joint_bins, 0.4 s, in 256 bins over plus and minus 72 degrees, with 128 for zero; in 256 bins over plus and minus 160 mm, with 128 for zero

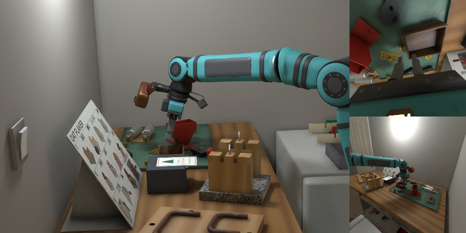R joints 39 11 85 11 72 -43, 674 -452 82, 28 0 -96, -3 100 0, 22. Base. Camera 557 1390 616, 5 -97 -25, -100 -4 -5

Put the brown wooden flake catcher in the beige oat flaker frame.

127 129 131 128 124 128 50 128 128 128
